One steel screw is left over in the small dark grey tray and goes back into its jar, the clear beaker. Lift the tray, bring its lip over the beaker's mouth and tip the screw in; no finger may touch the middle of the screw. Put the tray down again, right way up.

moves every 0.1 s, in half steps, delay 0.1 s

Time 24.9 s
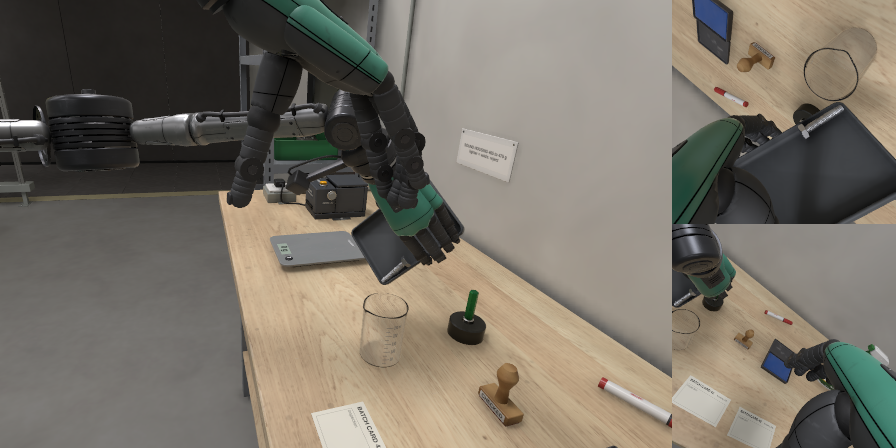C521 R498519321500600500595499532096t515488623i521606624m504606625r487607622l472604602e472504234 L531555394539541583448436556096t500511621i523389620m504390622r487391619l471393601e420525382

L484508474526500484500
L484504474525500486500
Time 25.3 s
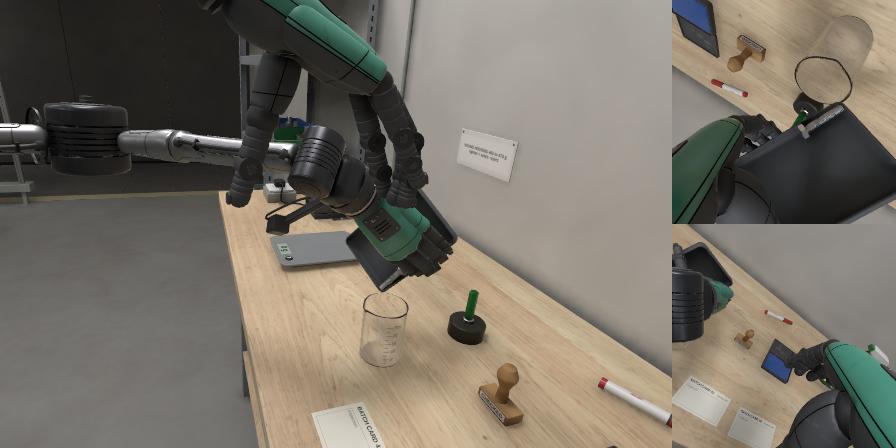C521 R498519321500600500595499532096t515488623i521606624m504606625r487607622l472604602e472504234 L528556390542522588441433545096t500511621i523389620m504390622r487391619l471393601e417526385

L483506478525500483500
L484508477526500484500
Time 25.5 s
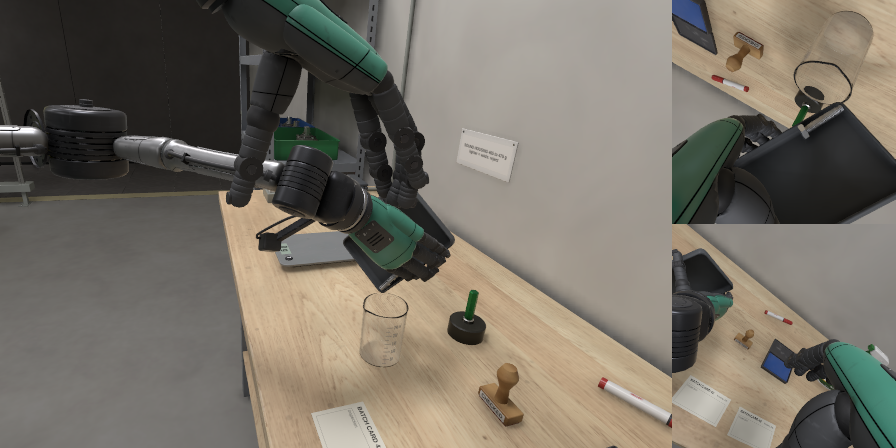C521 R498519321500600500595499532096t515488623i521606624m504606625r487607622l472604602e472504234 L526556387543509590436434538096t500511621i523389620m504390622r487391619l471393601e416528386

L484510477525500486500
L486510478525500486500
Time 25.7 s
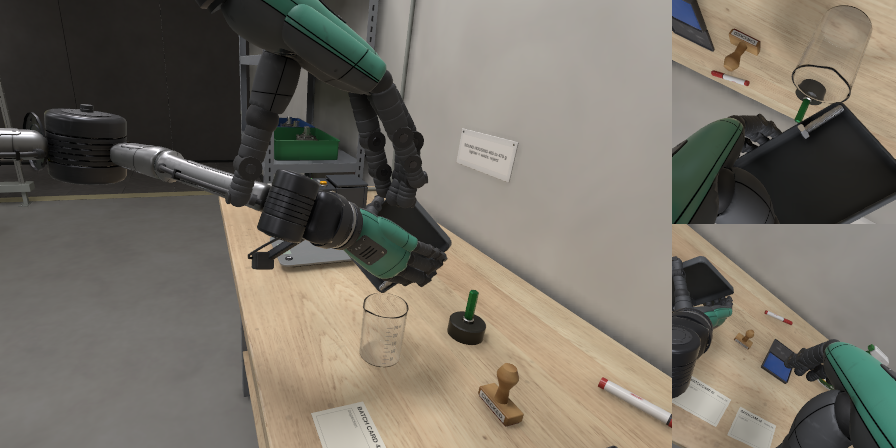C521 R498519321501600500595499532096t515488623i521606624m504606625r487607622l472604602e472504234 L525556385543501590433434533096t499511621i523389620m504390622r487391619l471393601e415529386

L486512478525498483500
L486512478525498483500
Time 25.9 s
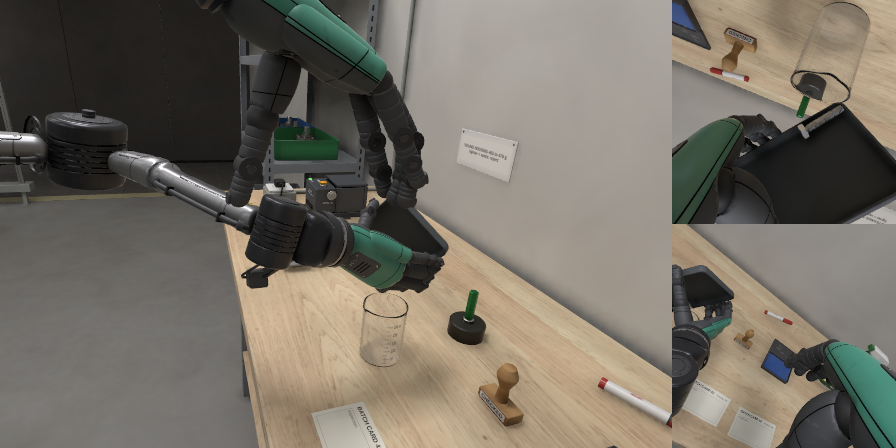C521 R498519321501600500595499532096t515488623i521606624m504606625r487607622l472604602e472504234 L523557382543488589428435526096t499511621i523389620m504390622r487391619l471393601e416532385

L487512479523500484500
L491508487516500491500
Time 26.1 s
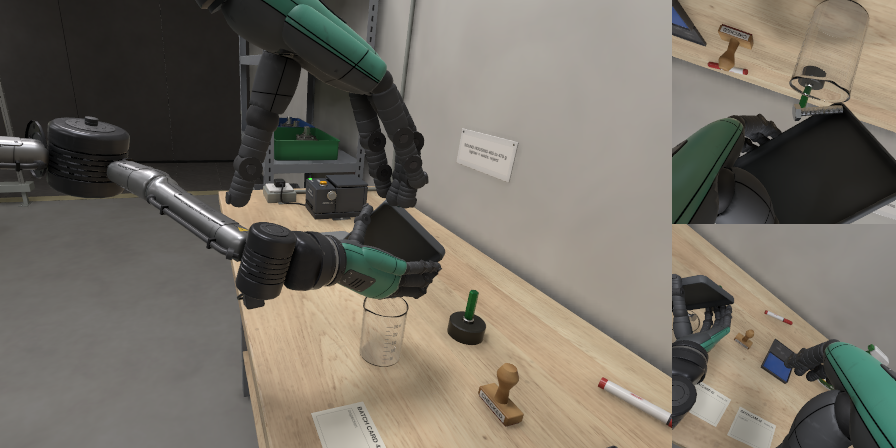C521 R498519321501600500595499532096t515488623i521606624m504606625r487607622l472604602e472504234 L522558380542480589425437521096t499511621i523389620m504390622r487391619l471393601e416533385

hold
L500500500
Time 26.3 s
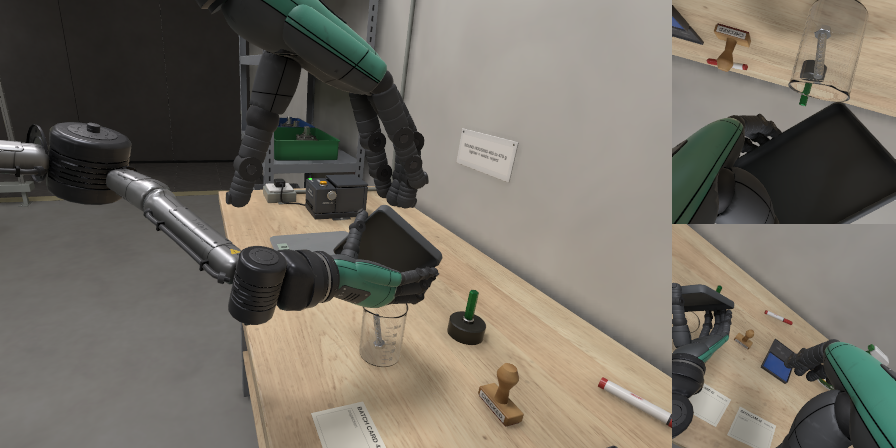C521 R498519321501600500595499532096t515488623i521606624m504606625r487607622l472604602e472504234 L521559378541473587423439518096t499511621i523389620m504390622r487391619l471393601e416534384

hold
hold
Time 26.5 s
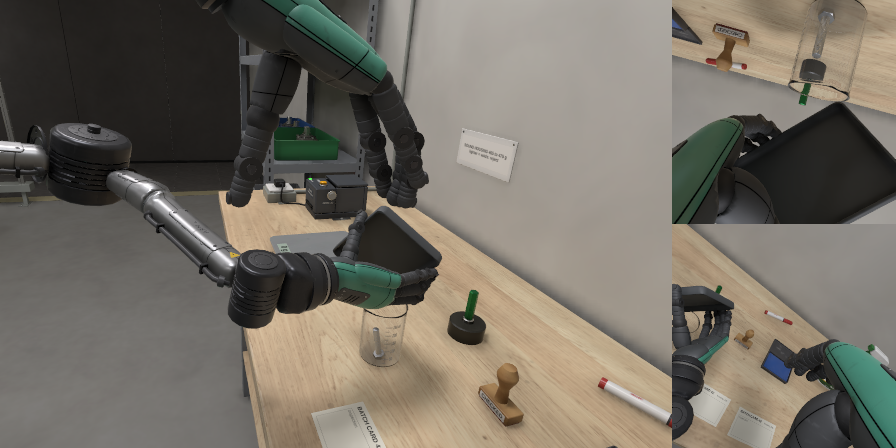C521 R498519321501600500595499532096t515488623i521606624m504606625r487607622l472604602e472504234 L521559378541472587422439517096t499511621i523389620m504390622r487391619l471393601e416534384

hold
hold
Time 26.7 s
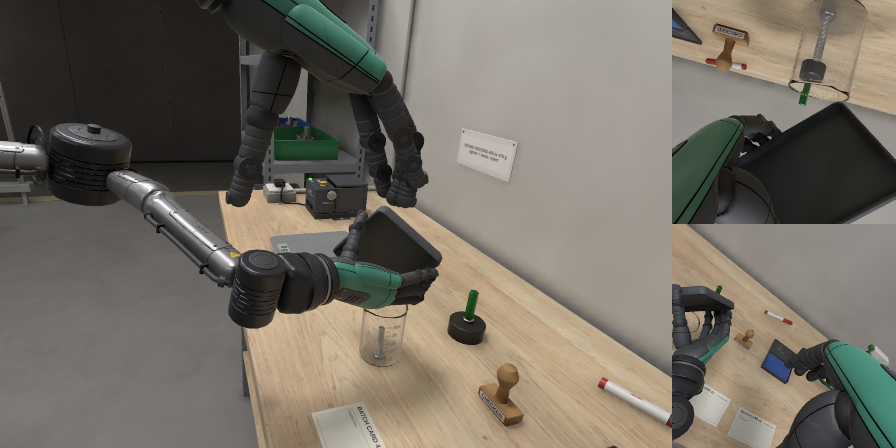C521 R498519321501600500595499532096t515488623i521606624m504606625r487607622l472604602e472504234 L521559378541472587423439517096t499511621i523389620m504390622r487391619l471393601e416534384

L490488507487500509500
L479476513474498516500
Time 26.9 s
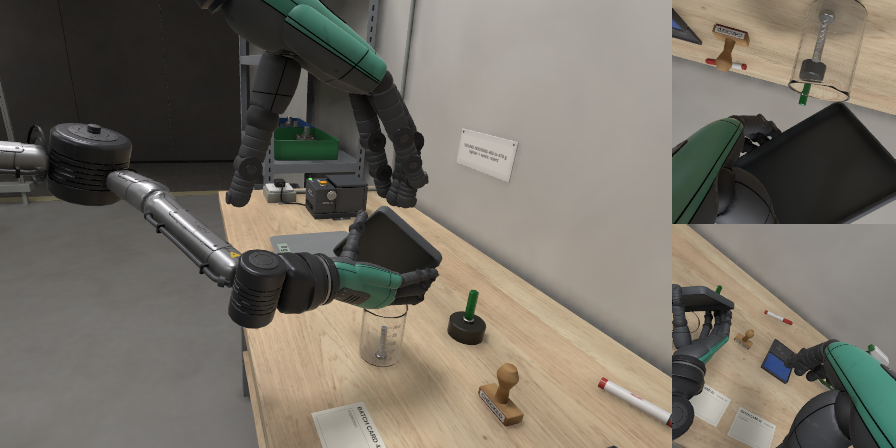C521 R498519321501600500595499532096t515488623i521606624m504606625r487607622l472604602e472504234 L521559378541472587423439517096t499511621i523389620m504390622r487391619l471393601e416534384

L478470517468488518500
L481474515469474517500e513474494
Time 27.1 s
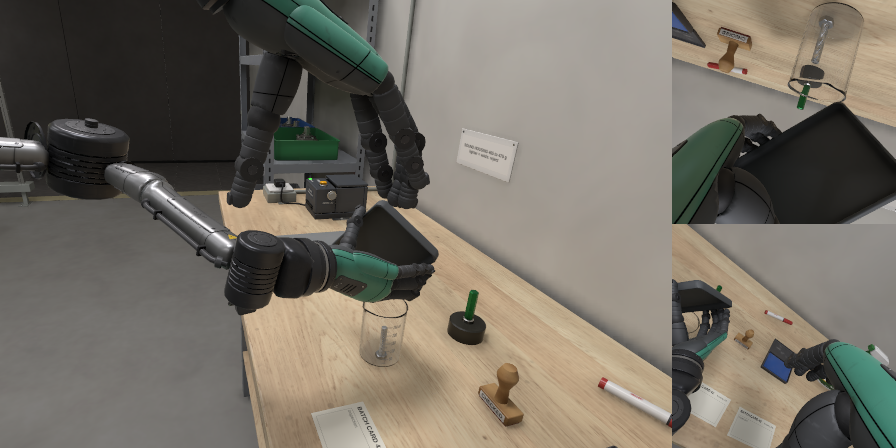C521 R499519321500600500595500532096t515488623i521606624m504606625r487607622l472604602e472504234 L519557380542483589426437522096t499511621i523389620m504390622r487391619l471393601e414532386

L485478513467462517500
L489480515465456515500
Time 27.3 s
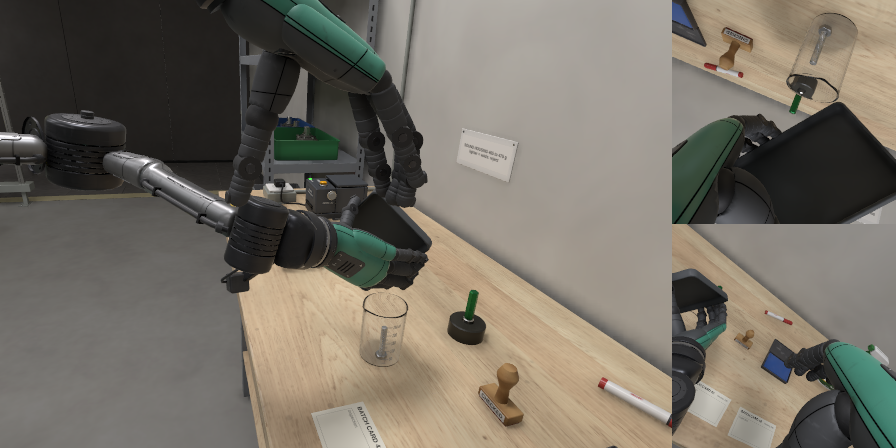C521 R498519321501600500595499532096t515488623i521606624m504606625r487607622l472604602e472504234 L516555382532498595428434523096t499511621i523389620m504390622r487391619l471393601e416529385

L490482519463454512500
L488484522461452508500
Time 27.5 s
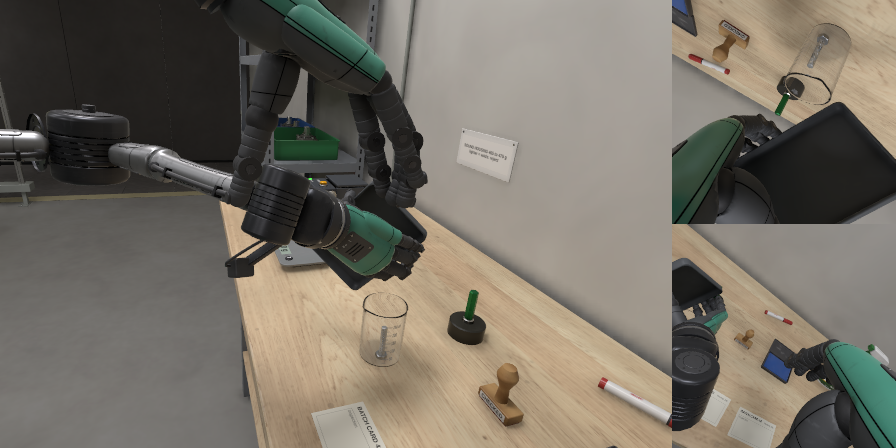C521 R498519321501600500595499532096t515488623i521606624m504606625r487607622l472604602e472504234 L515553383520509598428433520096t499511621i523389620m504390622r487391619l471393601e418528383

L487488525463452504500
L490490528463452501500
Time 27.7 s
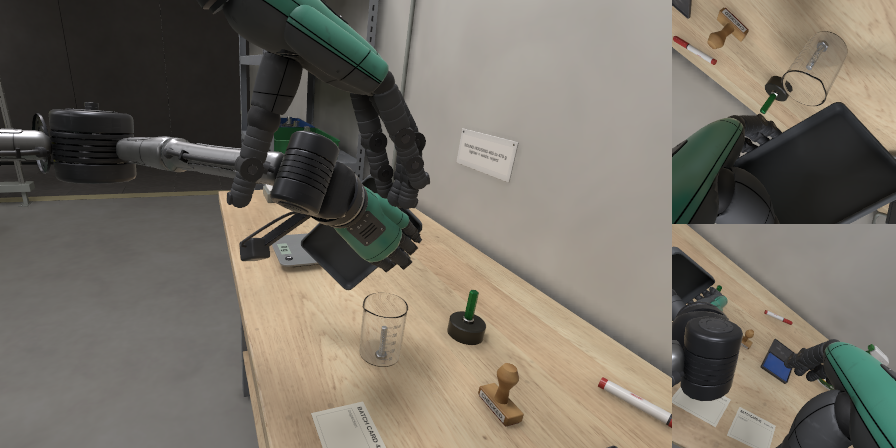C521 R499519321500600500595499532096t515488623i521606624m504606625r487607622l472604602e472504234 L513552386503522597427434517096t499511621i523389620m504390622r487391619l471393601e422527380

L491494529463452498500
L490496531463450495500
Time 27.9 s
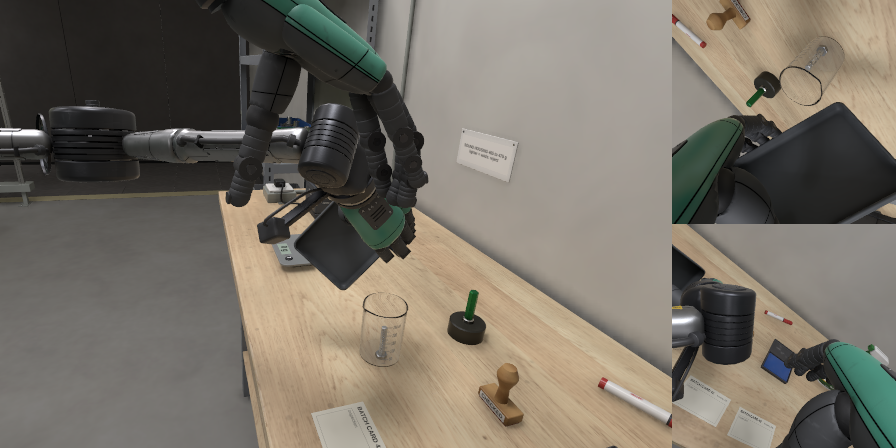C521 R498519321501600500595499532096t515488623i521606624m504606625r487607622l472604602e472504234 L511552389486535593425435513096t499511621i523389620m504390622r487391619l471393601e424526376

L490500531464450492500
L490502533465450488500
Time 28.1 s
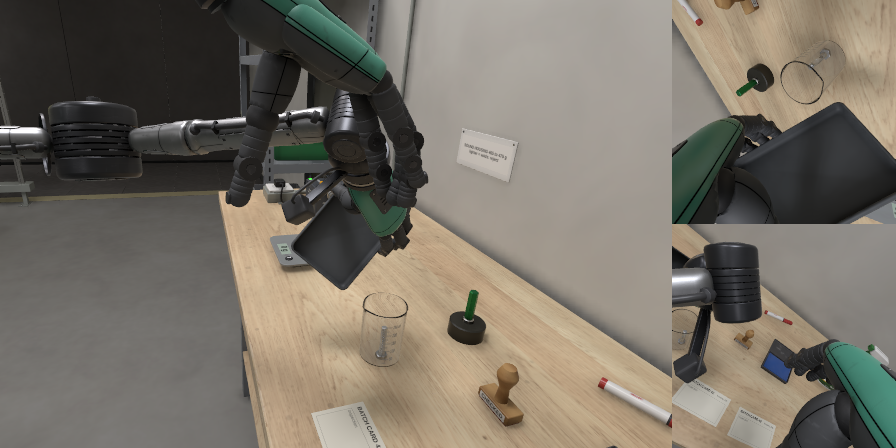C521 R498519321501600500595499532096t515488623i521606624m504606625r487607622l472604602e472504234 L509552392467550580422438506096t499511621i523389620m504390622r487391619l471393601e428524372

L488506535468452486500
L485510535468452483500
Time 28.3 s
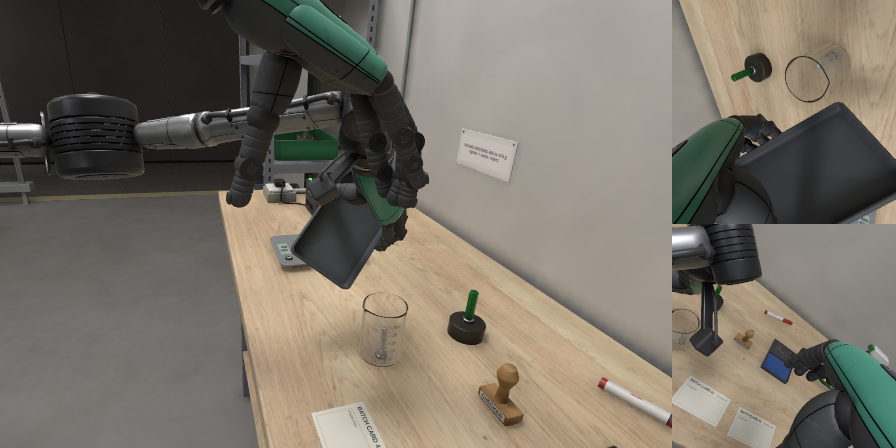C521 R499519321501600500595499532096t515488623i521606624m504606625r487607622l472604602e472504234 L508553394458558570419441501096t499511621i523389620m504390622r487391619l471393601e428523371

L484512536471450480500
L484514536473450479500
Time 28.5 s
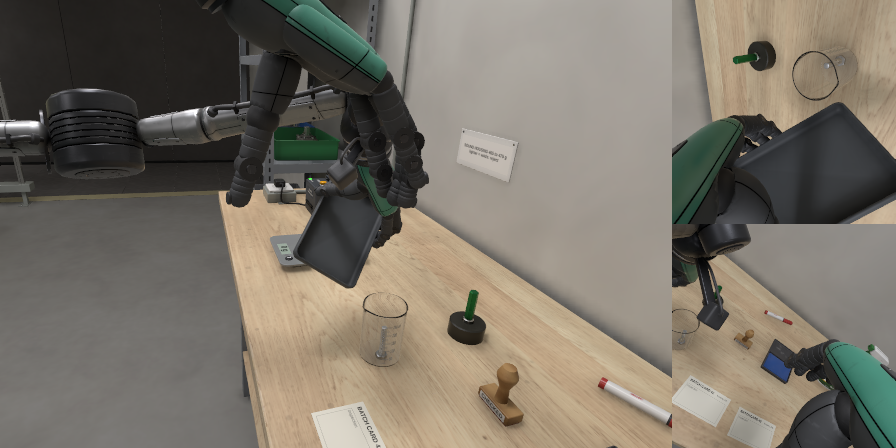C521 R498519321501600500595499532096t515488623i521606624m504606625r487607622l472604602e472504234 L506555397451568554416445493096t499511621i523389620m504390622r487391619l471393601e429522370

L484516533476450476500
L483518532479450473500
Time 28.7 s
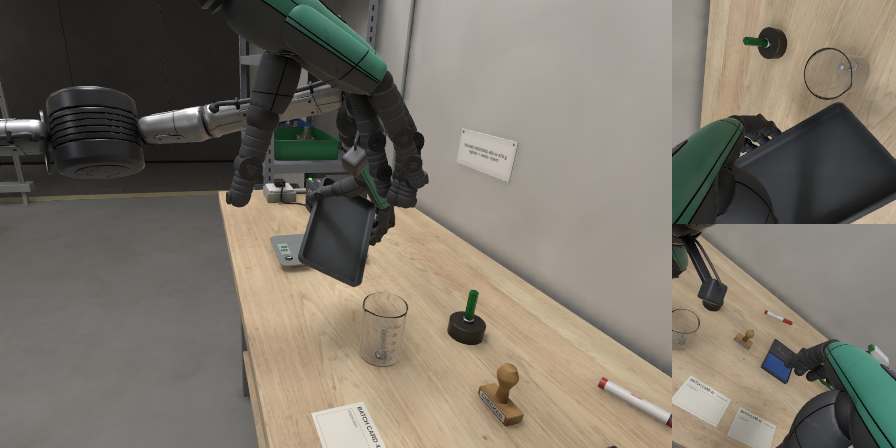C521 R498519321501600500595499532096t515488623i521606624m504606625r487607622l472604602e472504234 L504557401448578533415452480096t499511621i523389620m504390622r487391619l471393601e427523373

L483522532480448472500e464522546
L481524530482448471500
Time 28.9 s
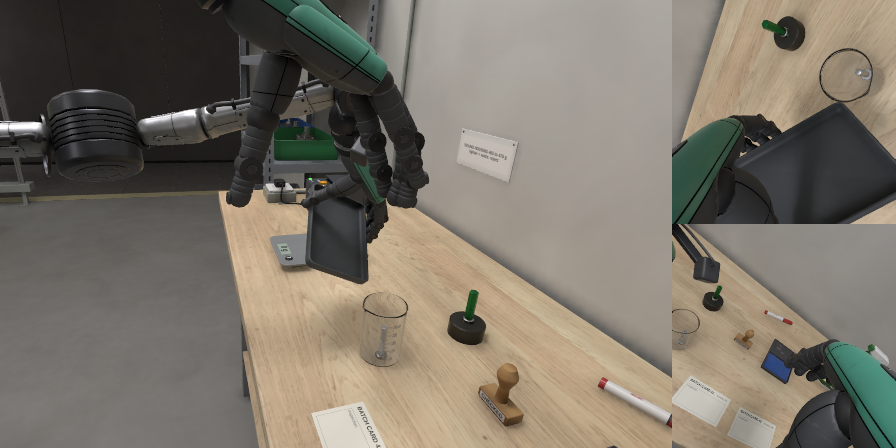C521 R498519321500600500595499532096t515488623i521606624m504606625r487607622l472604602e472504234 L503559403450584522415457470096t499511621i523389620m504390622r487391619l471393601e425524375

L482526527486448470500
L482530527489448470500
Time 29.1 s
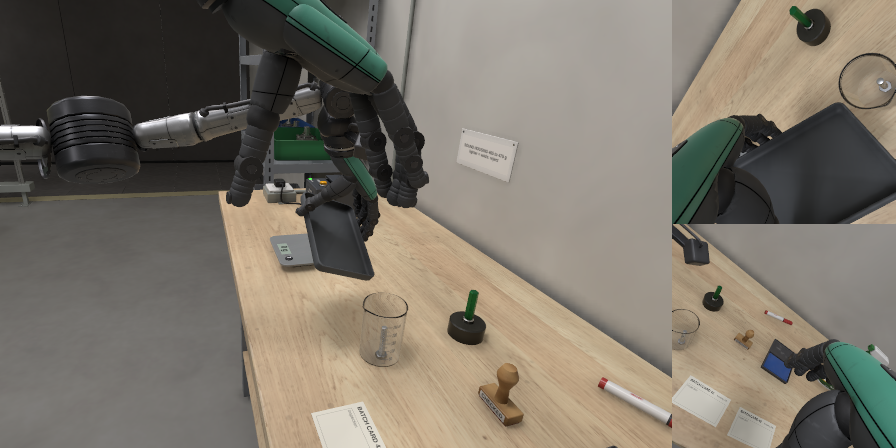C521 R498519321501600500595499532096t515488623i521606624m504606625r487607622l472604602e472504234 L501562405456590507417463457096t499511621i523389620m504390622r487391619l471393601e421527381

L482530525492448470500
L485532522494448470500
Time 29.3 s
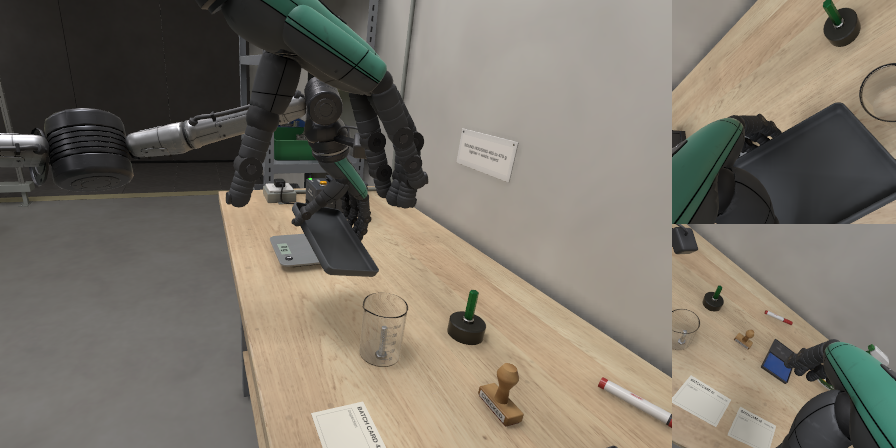C521 R498519321500600500595499532096t515488623i521606624m504606625r487607622l472604602e472504234 L500565408466594497423470443096t499511621i523389620m504390622r487391619l471393601e415531385

L485534519497446470500
L486538518499446469500
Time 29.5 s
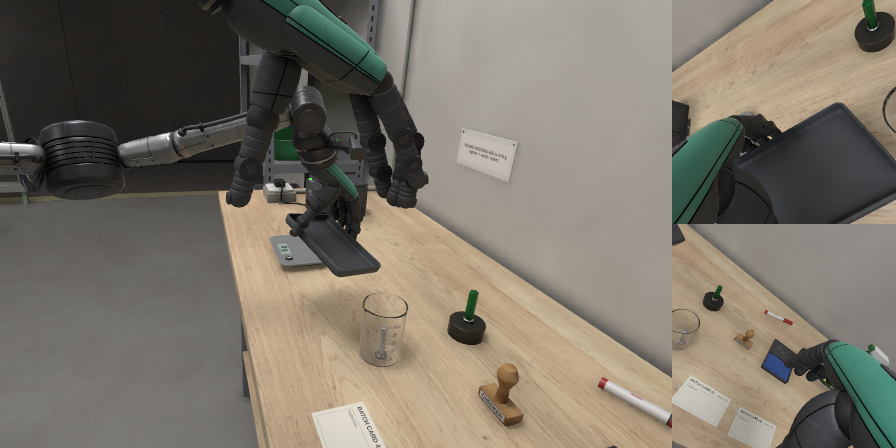C521 R498519321500600500595499532096t515488623i521606624m504606625r487607622l472604602e472504234 L498569410481598488435479427096t499511621i523389620m504390622r487391619l471393601e408538390

L489540515503446470500
L492542515506446471500e467530511
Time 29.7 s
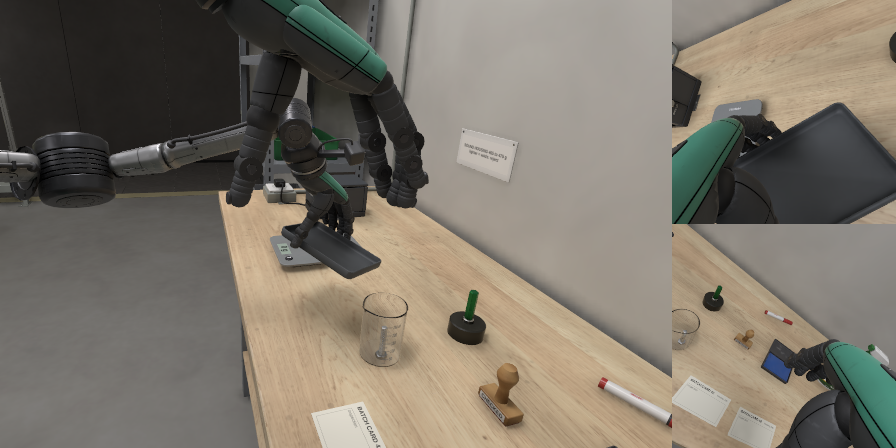C521 R498519321500600500595499532096t515488623i521606624m504606625r487607622l472604602e472504234 L498572412492599487445484418096t499511621i523389620m504390622r487391619l471393601e405541391

L494544514508444474500
L498546513510444478500
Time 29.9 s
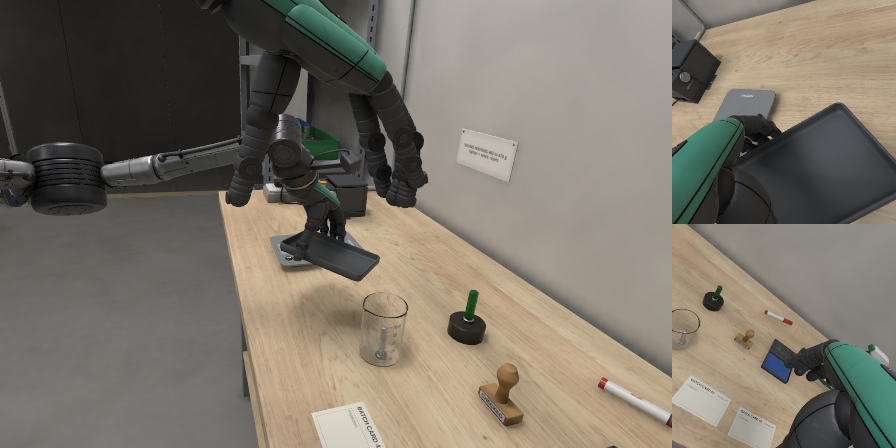C521 R498519321500600500595499532096t515488623i521606624m504606625r487607622l472604602e472504234 L497577413505599489461491408096t499511621i523389620m504390622r487391619l471393601e401544392

L501544510508446485500
L505540512506446489500
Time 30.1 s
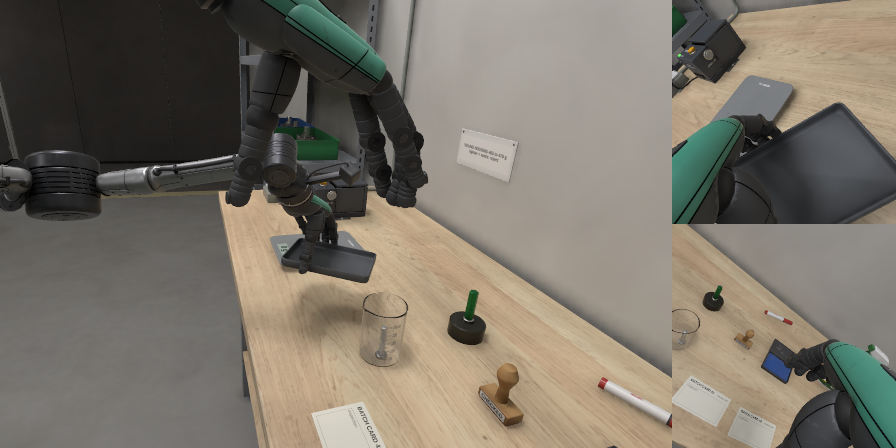C521 R498519321501600500595499532096t515488623i521606624m504606625r487607622l472604602e472504234 L497582415515599494479497402096t499511621i523389620m504390622r487391619l471393601e400547392

L508536512503448494500
L509536510501452499500
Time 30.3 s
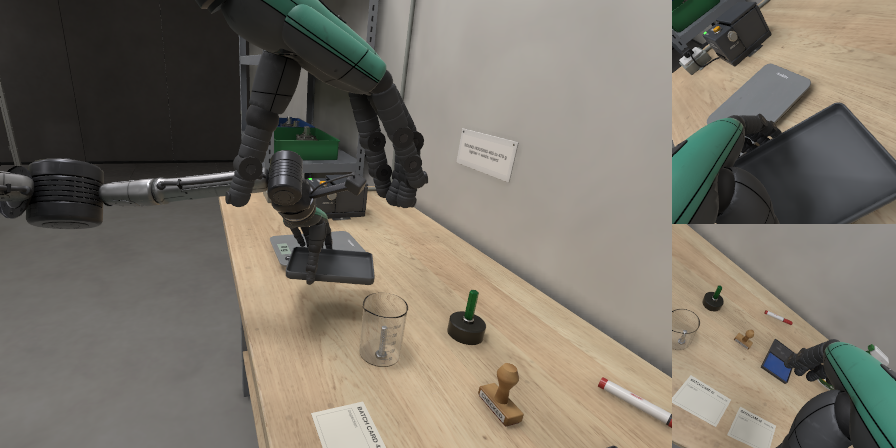C521 R498519321501600500595499532096t515488623i521606624m504606625r487607622l472604602e472504234 L498586416520598500499500400096t499511621i523389620m504390622r487391619l471393601e403549389

L511542512501462501500
L509552513501472501500
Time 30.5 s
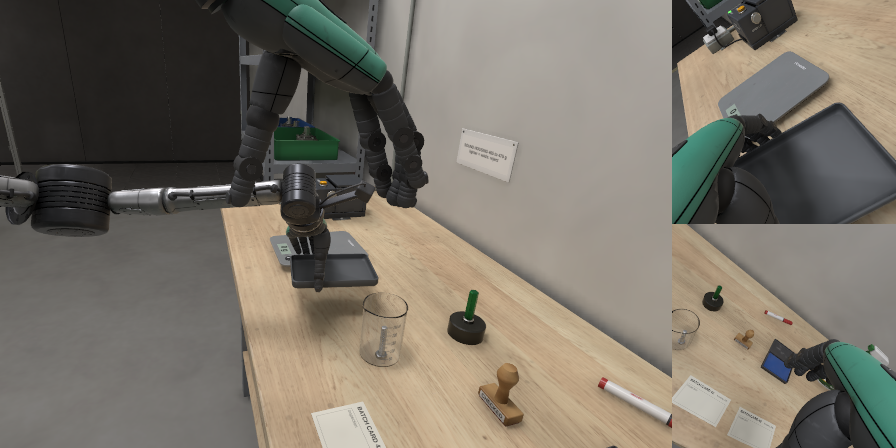C521 R498519321501600500595499532096t515488623i521606624m504606625r487607622l472604602e472504234 L499590418520598504516500401096t499511621i523389620m504390622r487391619l471393601e408550385

L508556512500484500500
L505552509
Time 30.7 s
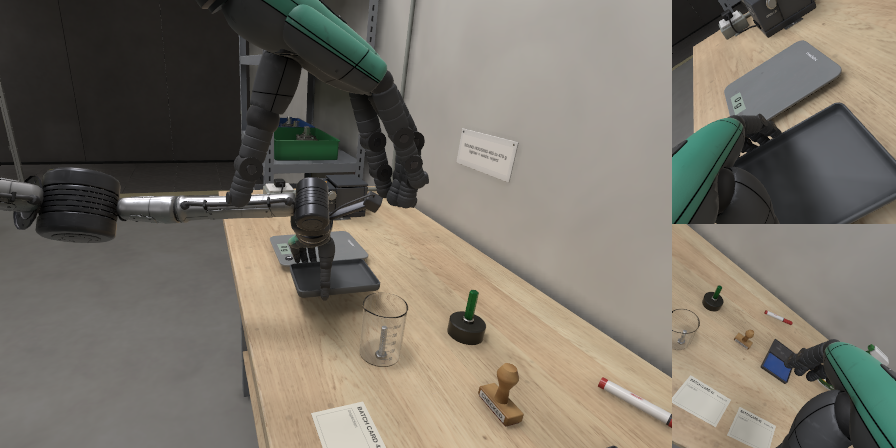C521 R498519321501600500595499532096t515488623i521606624m504606625r487607622l472604602e472504234 L500595419519598506527501404096t499511621i523389620m504390622r487391619l471393601e412550381

L501540504
L499528501
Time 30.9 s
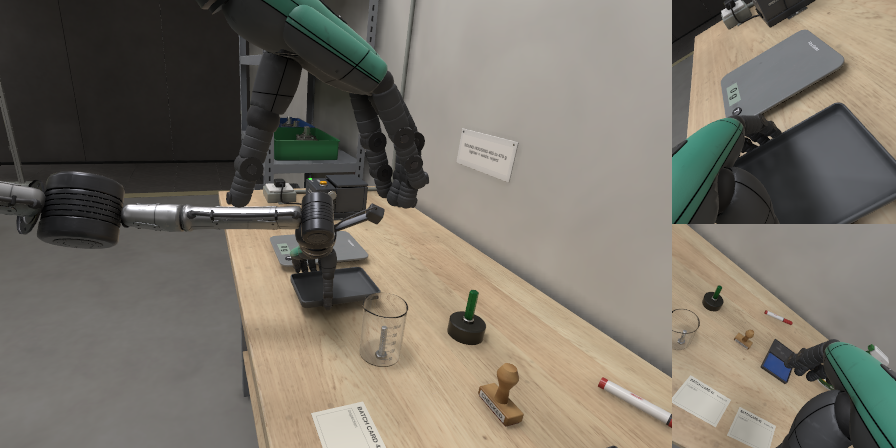C521 R498519321501600500595499532096t515488623i521606624m504606625r487607622l472604602e472504234 L501602421519598506530501404096t499511621i523389620m504390622r487391619l471393601e415551378

L500514500
hold
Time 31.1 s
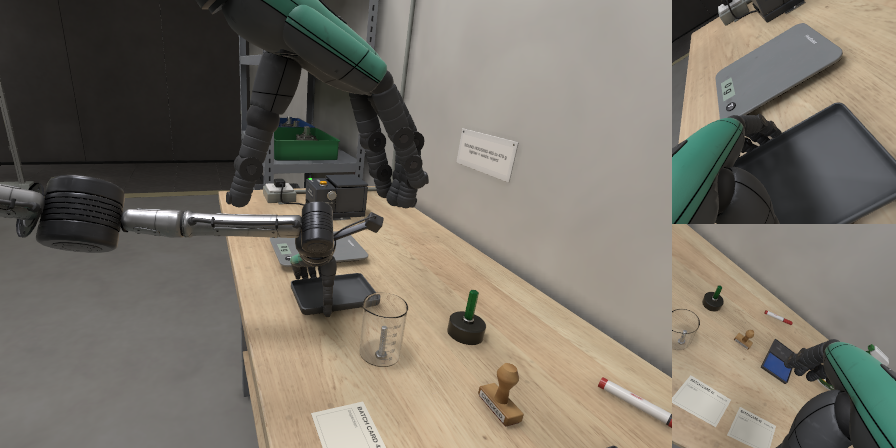C521 R498519321501600500595499532096t515488623i521606624m504606625r487607622l472604602e472504234 L501604421519598507529501404096t499511621i523389620m504390622r487391619l471393601e415552378

L500504500
hold
